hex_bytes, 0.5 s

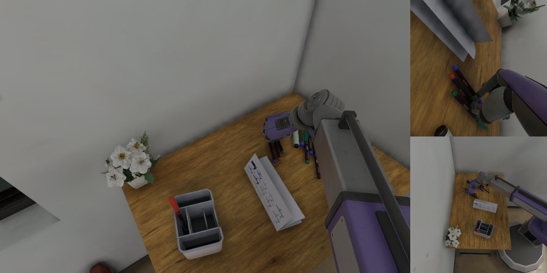R 187 618 519, 12 90 42, -99 14 -1, 0, tips 17 42 121, 21 55 121, 6 37 87, -8 31 78, -18 32 70. Camera 638, -6 75 66, 100 8 0

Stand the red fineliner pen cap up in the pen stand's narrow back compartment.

82381681775D7F784FFFF80B7AE81580682F80E800800800800800800800800800
